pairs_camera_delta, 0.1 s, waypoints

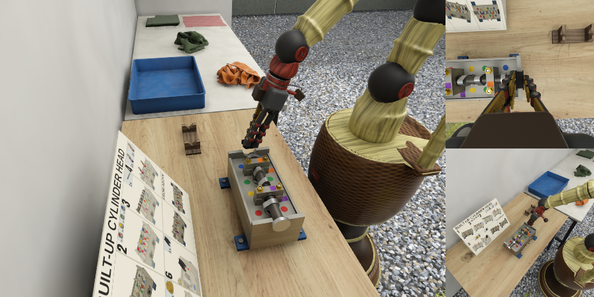R 85 -31 837, -30 78 55, -20 -62 76, 18. Base. Camera 659, 1 -78 -63

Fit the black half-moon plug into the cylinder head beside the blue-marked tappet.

position x=+0 y=+5 z=+4 rotation rx=-0.1 ry=-0.1 rz=+0.0 grip=-18 | base forward=+0 left=+0 turn_left=+0.0
